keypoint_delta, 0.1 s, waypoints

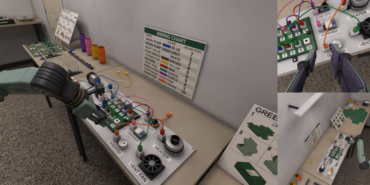R -117 416 439, 41 84 35, 42 17 -89, 30. Base. Camera 1450, 2 57 82, 100 -3 0

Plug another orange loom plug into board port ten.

R525472526484520477475516473 B500500500
